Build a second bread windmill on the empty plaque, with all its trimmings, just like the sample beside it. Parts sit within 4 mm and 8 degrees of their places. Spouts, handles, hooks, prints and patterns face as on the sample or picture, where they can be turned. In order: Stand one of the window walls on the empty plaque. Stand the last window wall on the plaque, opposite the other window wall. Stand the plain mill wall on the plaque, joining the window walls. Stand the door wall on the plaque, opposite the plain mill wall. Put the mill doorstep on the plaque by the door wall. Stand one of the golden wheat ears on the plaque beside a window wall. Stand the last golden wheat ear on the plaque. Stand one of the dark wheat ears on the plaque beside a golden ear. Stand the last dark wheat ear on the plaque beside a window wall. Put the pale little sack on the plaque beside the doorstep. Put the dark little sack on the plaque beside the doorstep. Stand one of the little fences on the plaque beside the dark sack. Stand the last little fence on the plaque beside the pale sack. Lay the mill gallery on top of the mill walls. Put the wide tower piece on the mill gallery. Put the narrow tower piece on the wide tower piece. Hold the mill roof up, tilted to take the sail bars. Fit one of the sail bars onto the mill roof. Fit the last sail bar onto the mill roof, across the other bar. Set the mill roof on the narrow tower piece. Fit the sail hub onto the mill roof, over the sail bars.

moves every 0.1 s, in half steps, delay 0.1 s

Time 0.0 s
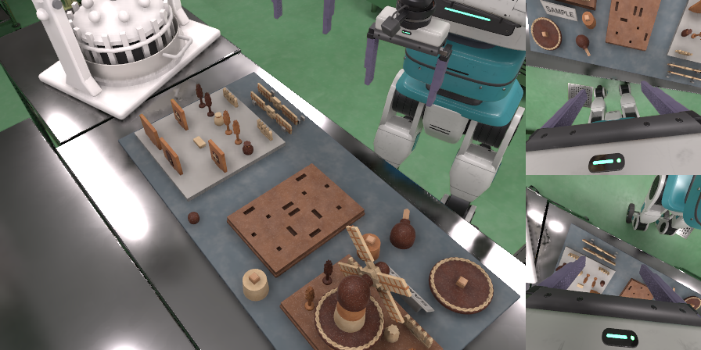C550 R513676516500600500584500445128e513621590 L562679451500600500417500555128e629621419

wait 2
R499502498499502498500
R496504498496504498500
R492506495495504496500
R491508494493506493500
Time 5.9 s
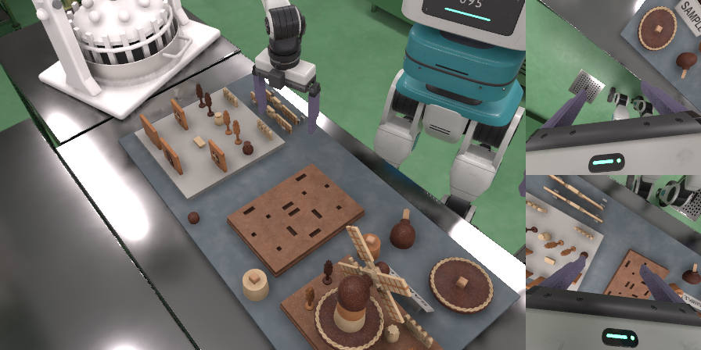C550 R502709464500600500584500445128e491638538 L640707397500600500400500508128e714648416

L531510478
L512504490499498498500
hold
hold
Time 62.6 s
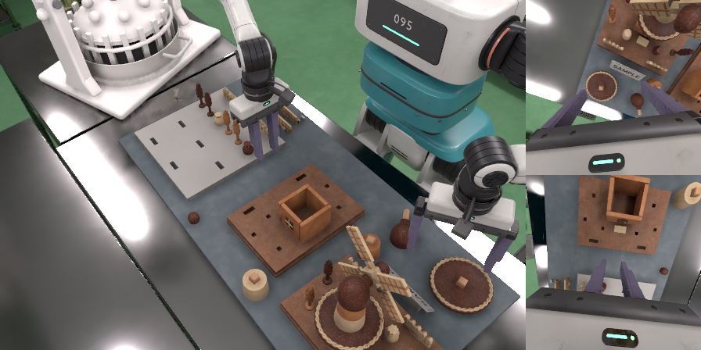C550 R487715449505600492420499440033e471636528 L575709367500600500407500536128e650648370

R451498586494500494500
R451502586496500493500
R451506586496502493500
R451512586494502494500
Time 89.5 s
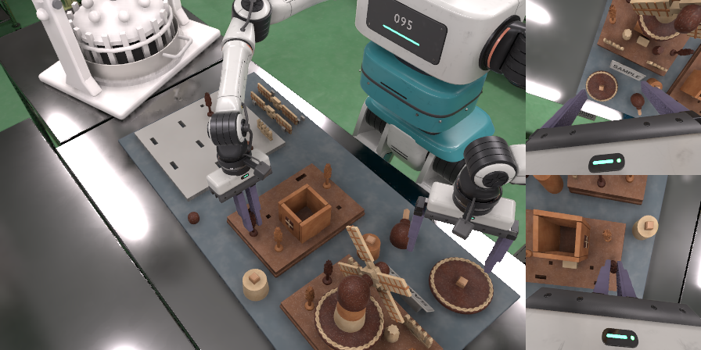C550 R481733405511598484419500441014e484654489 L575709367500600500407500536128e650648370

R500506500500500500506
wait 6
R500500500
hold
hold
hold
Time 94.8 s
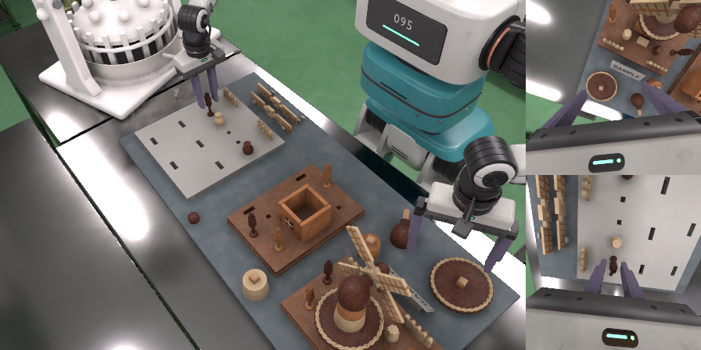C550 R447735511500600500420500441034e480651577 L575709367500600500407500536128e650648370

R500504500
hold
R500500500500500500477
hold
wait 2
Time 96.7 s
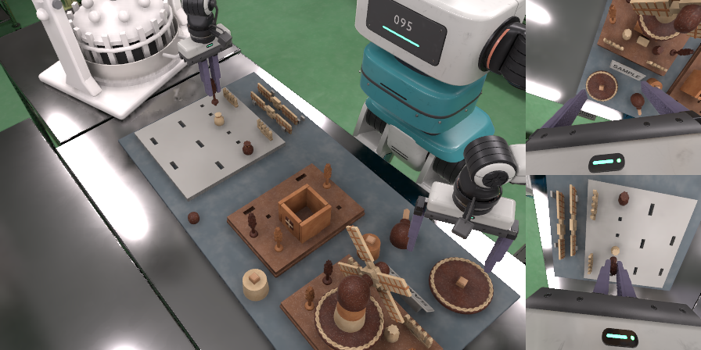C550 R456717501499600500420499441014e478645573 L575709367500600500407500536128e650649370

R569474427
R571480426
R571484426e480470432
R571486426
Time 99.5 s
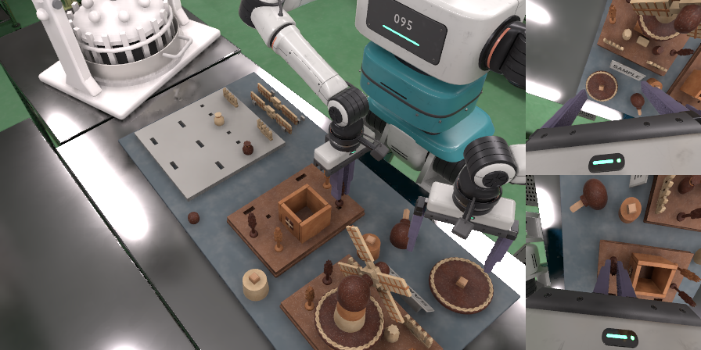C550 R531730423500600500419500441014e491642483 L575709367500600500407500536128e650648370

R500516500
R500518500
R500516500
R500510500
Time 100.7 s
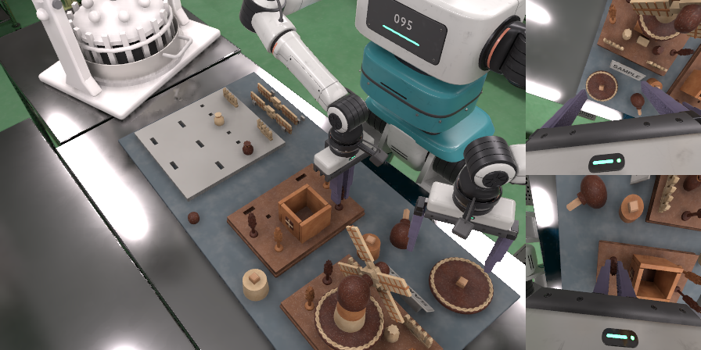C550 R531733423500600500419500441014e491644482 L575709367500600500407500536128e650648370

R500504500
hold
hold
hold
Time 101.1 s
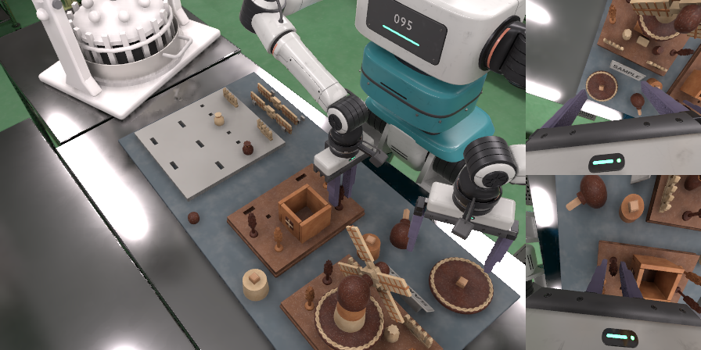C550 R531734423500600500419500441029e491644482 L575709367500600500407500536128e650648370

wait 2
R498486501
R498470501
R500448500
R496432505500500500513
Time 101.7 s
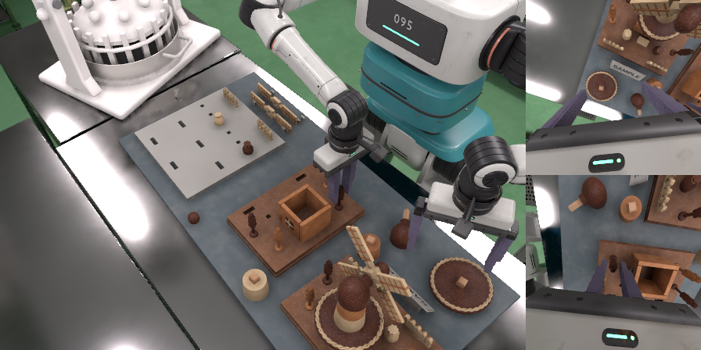C550 R531727423500600500419500441029e490641483 L575709367500600500407500536128e650648370

R471440528
R445458555
R433476569
R431488573
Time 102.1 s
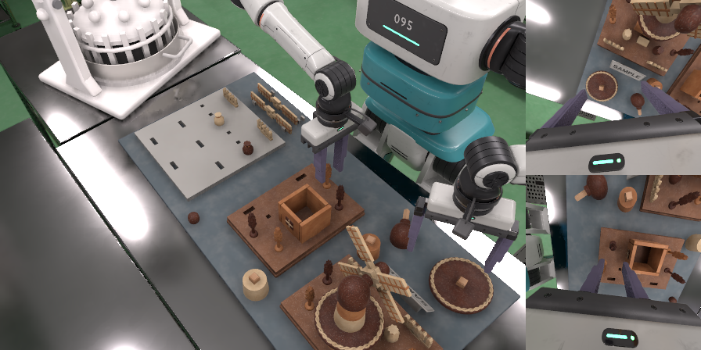C550 R521717433500600499419500441042e482635496 L575709367500600500407500536128e650648370

R428494573
R426496574e464494588
R429500574e469496589
R429502574e475502590
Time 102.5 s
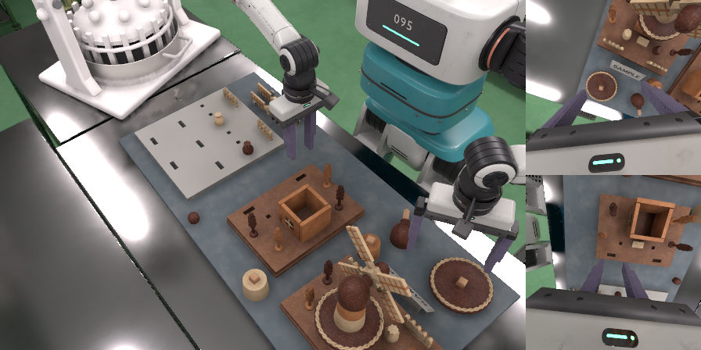C550 R505716449500600499419500441042e473634516 L575709367500600500407500536128e650648370

R428504573
R428506573
R428508573
R429510574
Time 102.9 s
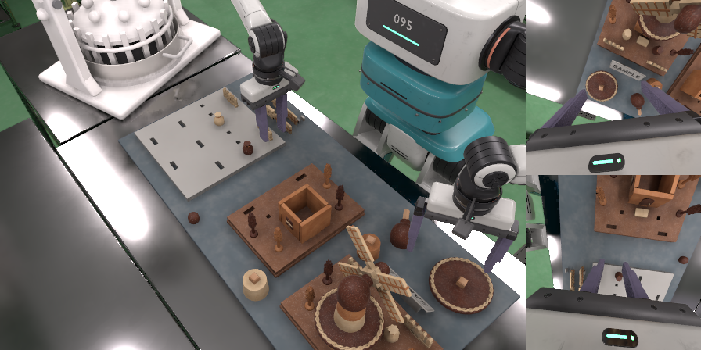C550 R489717465500600499419500441042e470637537 L575709367500600500407500536128e650648370

R429512574
R430514572e509514580
R430516572e513516575
R429518570e515520571
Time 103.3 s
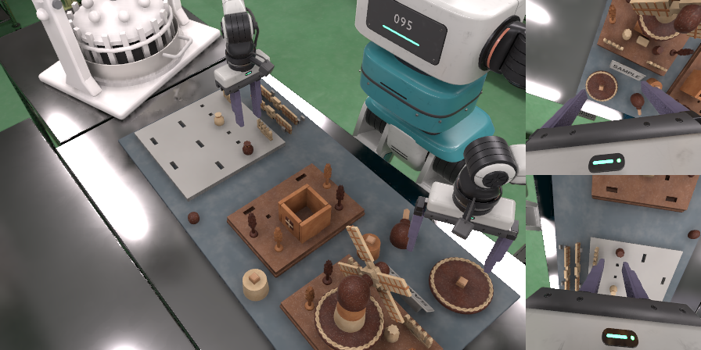C550 R473720482500600500419500441042e472641556 L575709367500600500407500536128e650648370

R430524572e518518565
R431530571
R438536562
R448542553
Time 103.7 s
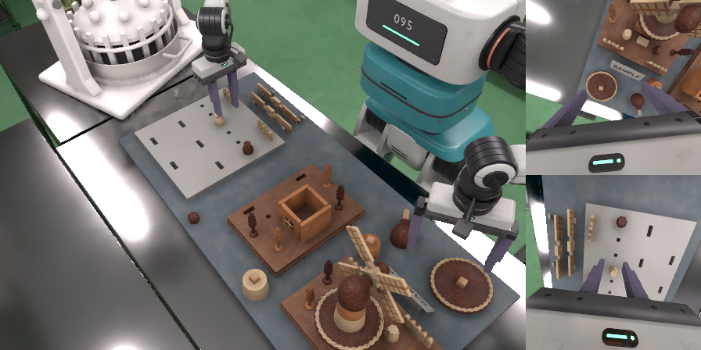C550 R459727497501600500419500441042e476646569 L575709367500600500407500536128e650648370

R467540533
R484532515
R493516504
hold
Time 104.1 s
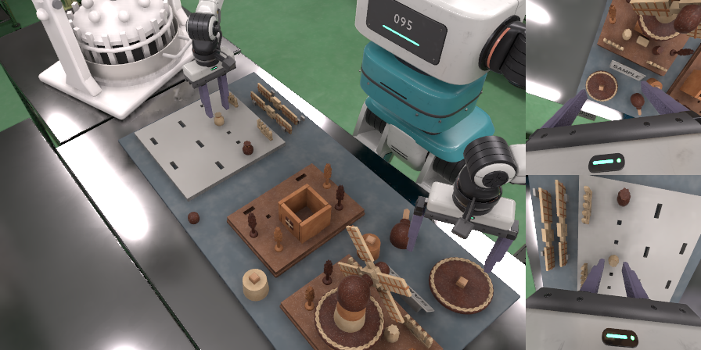C550 R454734502500600500419500441042e476649571 L575709367500600500407500536128e650648370

R502500499
hold
hold
hold
R500508500
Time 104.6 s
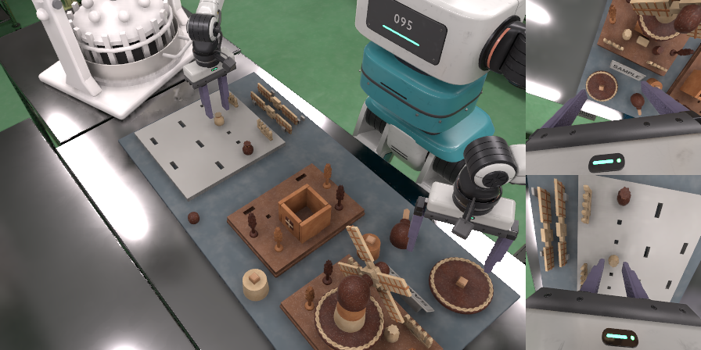C550 R454734502500600500419500441042e476649571 L575709367500600500407500536128e650648370

R499520498
R499534498
R500542500
R500538500
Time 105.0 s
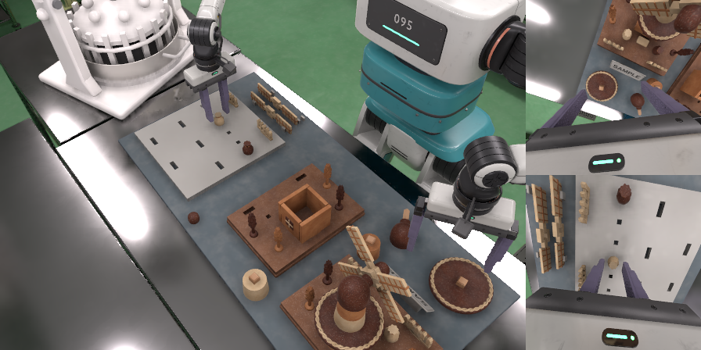C550 R454739501500600500419500441042e476650570 L575709367500600500407500536128e650648370

R500526500
R500512500
hold
R500500500
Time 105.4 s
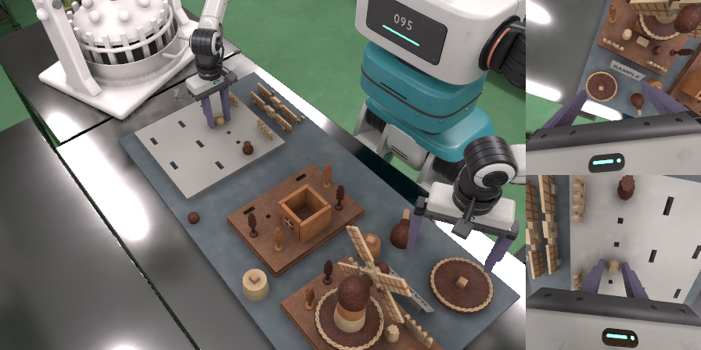C550 R454744501500600500419500441042e475651569 L575709367500600500407500536128e650648370

R500500500500500500482
hold
hold
hold
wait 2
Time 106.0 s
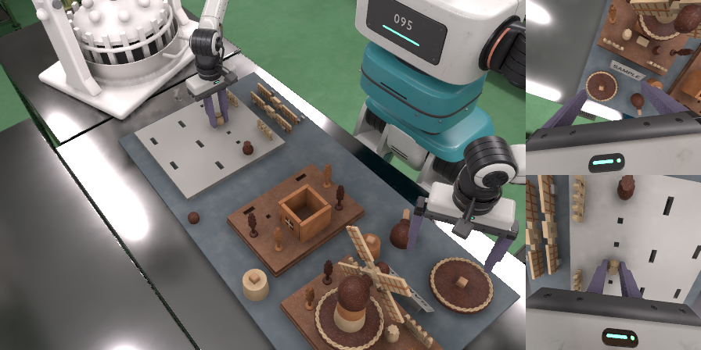C550 R454744501500600500419500441027e475651569 L575709367500600500407500536128e650648370

hold
R500500500500500500496
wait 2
R500488500
R500474500
R503462498
R508456490
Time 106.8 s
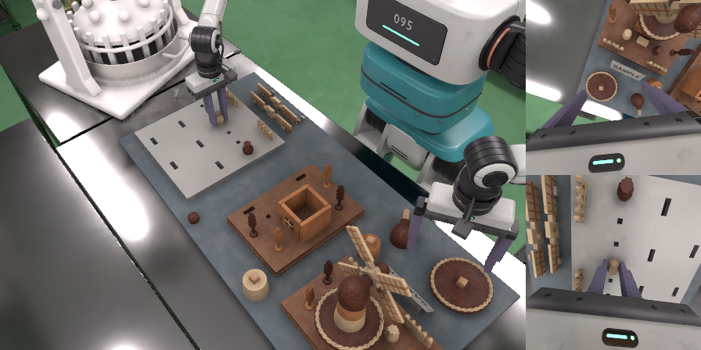C550 R454740501500600500419500441027e476650570 L575709367500600500407500536128e650648370

R527456468e494480483
R546460446e486474464
R558470431
R564480425
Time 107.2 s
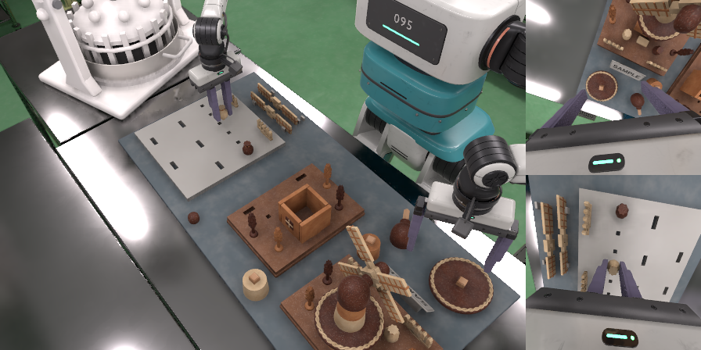C550 R461731493500600500419500441027e473646563 L575709367500600500407500536128e650648370

R565486424
R564490423
R565496424e488484415
R567498423
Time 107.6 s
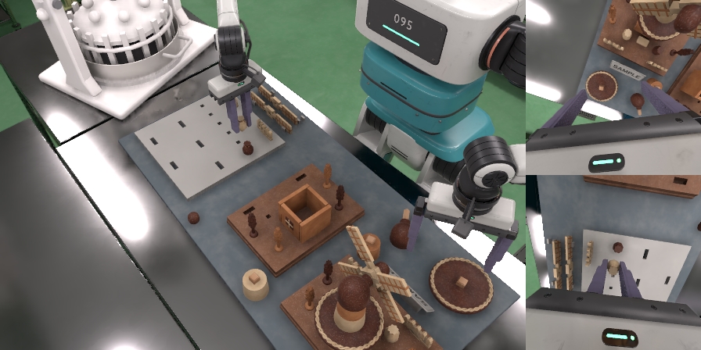C550 R476728476500600501419500441027e469643546 L575709367500600500407500536128e650648370

R566498422
R564502423
R564506423
R565508424e516498406
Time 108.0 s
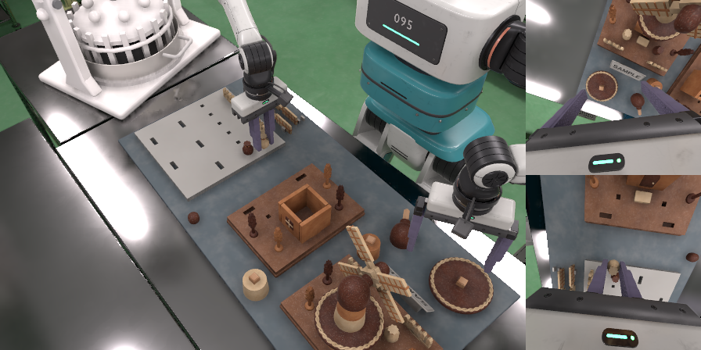C550 R490729459500600501419500441027e470642525 L575709367500600500407501536128e650648370

R565512424
R563514424
R559522429
R552528440
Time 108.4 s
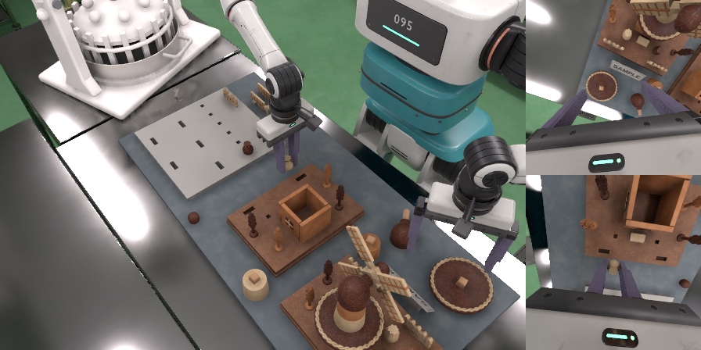C550 R504732442500600501419500441027e475644505 L575709367500600500407500536128e650648370

R534528461
R517522479
R506514491
hold
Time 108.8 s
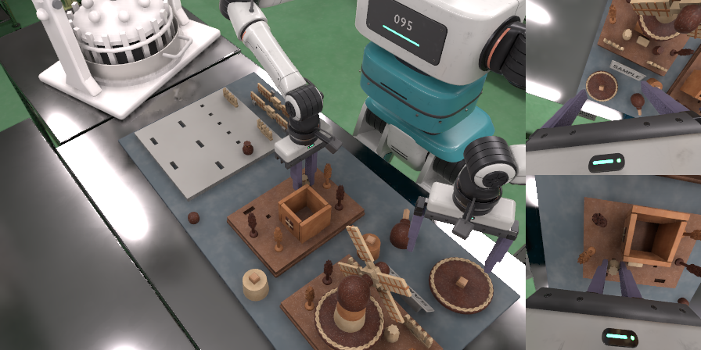C550 R511737434500600500419500441027e478647498 L575709367500600500407500536128e650648370

hold
hold
R498504501
R498510501
R498514501
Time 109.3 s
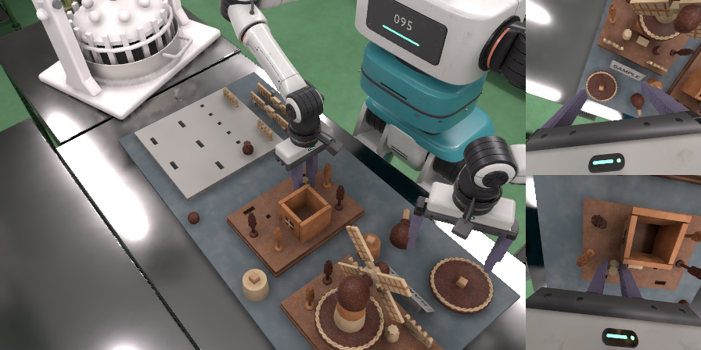C550 R511738434500600500419500441027e478648498 L575709367500600500407500536128e650648370

R500514500
R500516500
R500518500
R500512500
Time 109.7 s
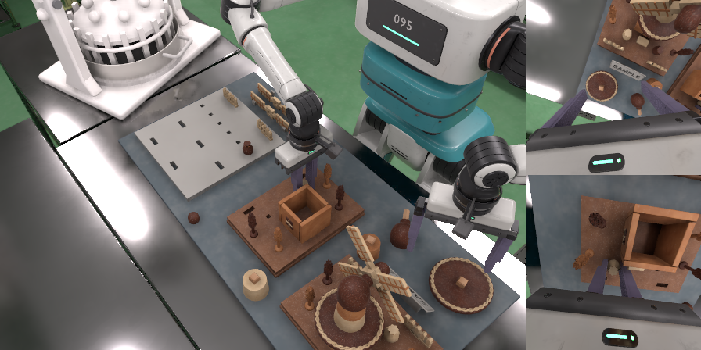C550 R511741434500600500419500441027e478650498 L575709367500600500407500536128e650648370

hold
hold
R500500500
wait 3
R500502500500500500515
hold
R500504500
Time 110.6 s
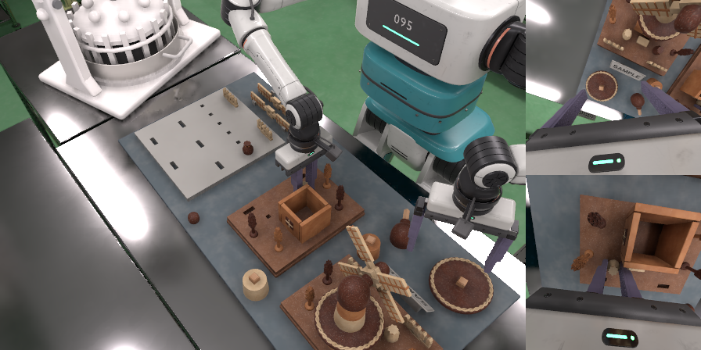C550 R511742434500600500419500441027e478650498 L575709367500600500407500536128e650648370

hold
hold
hold
hold
hold
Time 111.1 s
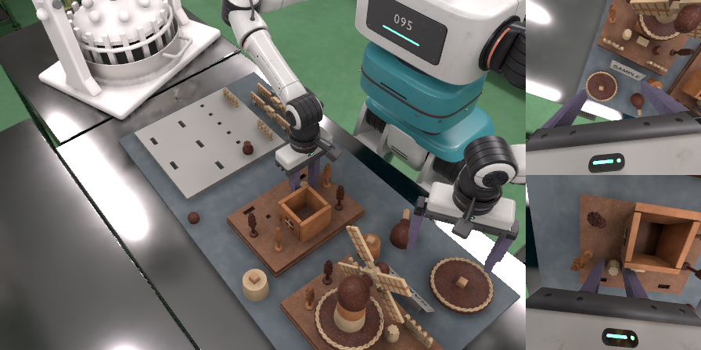C550 R511742434500600500419500441041e478650497 L575709367500600500407500536128e650648370

R500488500
R500472500
R497450502
R494436509
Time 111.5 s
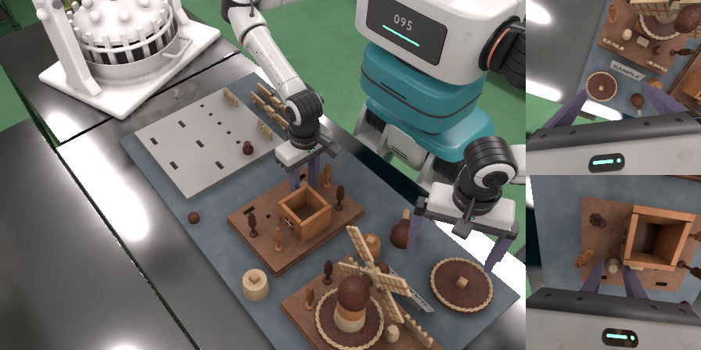C550 R510736434500600500419500441042e478647499 L575709367500600500407500536128e650648370

R472438530
R451454553
R438472566
R434484571
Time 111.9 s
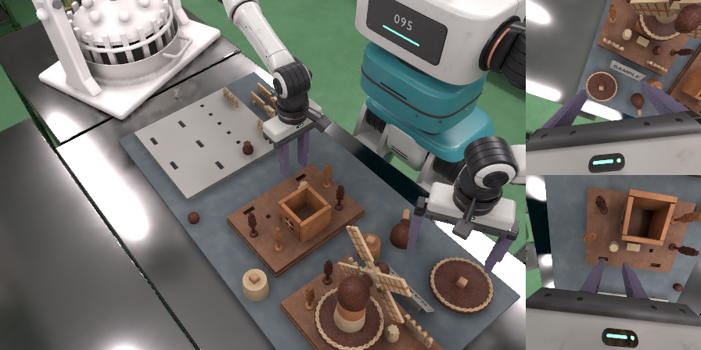C550 R501725445500600500419500441042e473641512 L575709367500600500407500536128e650648370

R432494572
R432502572e485500584
R432510572e491498582
R436516570e494508580
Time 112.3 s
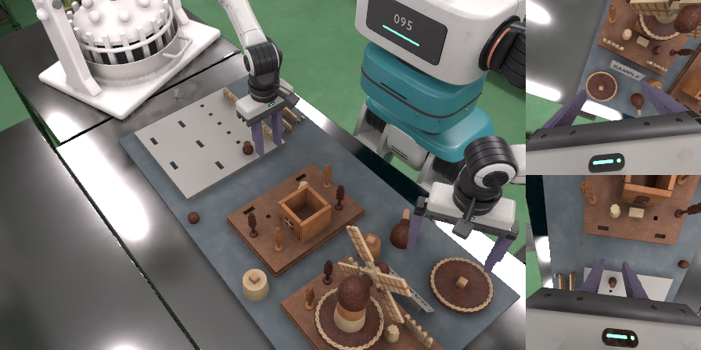C550 R486726461500600500419500441042e469641532 L575709367500600500407500536128e650649370

R441524564e497520569
R449532554e500518555
R468534535
R485528514
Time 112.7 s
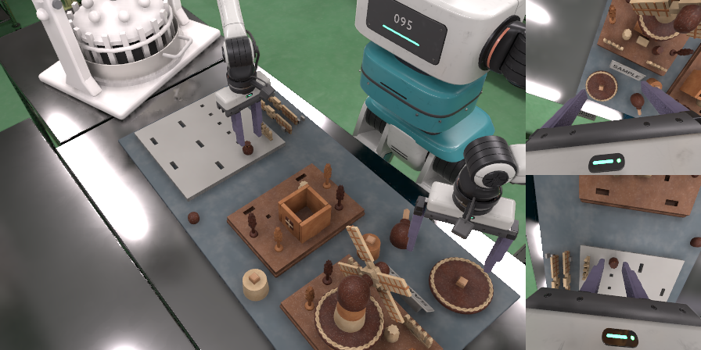C550 R476732472500600500419500441042e469645545 L575709368500600500407500536128e650649370

R496516505
hold
hold
hold
R499508498
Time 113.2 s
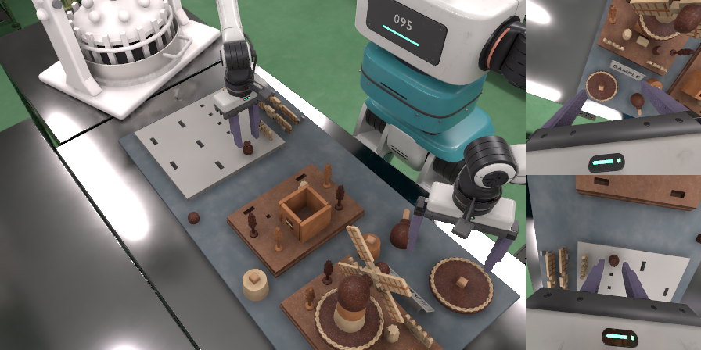C550 R475734473500600500419500441042e469646545 L575709367500600500407500536128e650648370

R498518497
R499534498
R500544500
R500538500
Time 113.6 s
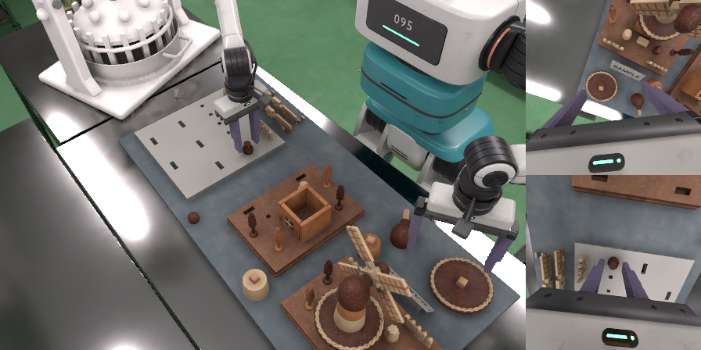C550 R475741473500600500419500441042e468649543 L575709367500600500407500536128e650648370

R500524500
R500512500
R500504500
hold
